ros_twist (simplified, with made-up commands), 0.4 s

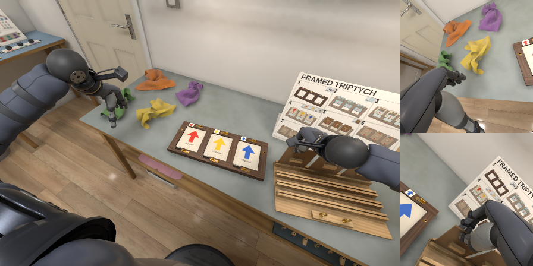R 565 -176 136, 17 1 -98, 98 10 17, 0, tips 15 39 124, 25 53 125, 7 54 125, -10 40 59, -21 40 53. L 423 436 227, -14 -6 -99, -90 -40 15, 96, tips 15 12 123, 21 -106 124, 4 -106 125, -13 -107 122, -28 -104 102. Base. Camera 123 27 613, 62 23 -75, 35 -94 0

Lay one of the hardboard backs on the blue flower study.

right_twist: {linear: {x: -0.005, y: 0.000, z: 0.088}, angular: {x: 0.00, y: 0.00, z: 0.00}}
right_gripper: {position: 0.000}
right_thumb: {thumb_x: 0.000, thumb_y: 0.000, thumb_z: 0.000}
right_index: {index_x: 0.000, index_y: 0.000, index_z: 0.000}
right_middle: {middle_x: 0.000, middle_y: 0.000, middle_z: 0.000}
right_ring: {ring_x: 0.000, ring_y: 0.000, ring_z: 0.000}
right_little: {little_x: -0.001, little_y: 0.003, little_z: -0.003}
left_twist: {linear: {x: 0.000, y: 0.000, z: 0.000}, angular: {x: 0.00, y: 0.00, z: 0.00}}
left_gripper: {position: 0.096}
left_thumb: {thumb_x: 0.000, thumb_y: 0.000, thumb_z: 0.000}
left_index: {index_x: 0.000, index_y: 0.000, index_z: 0.000}
left_middle: {middle_x: 0.000, middle_y: 0.000, middle_z: 0.000}
left_ring: {ring_x: 0.000, ring_y: 0.000, ring_z: 0.000}
left_little: {little_x: 0.000, little_y: 0.000, little_z: 0.000}
cmd_vel: {linear: {x: 0.000, y: 0.000}, angular: {z: 0.000}}
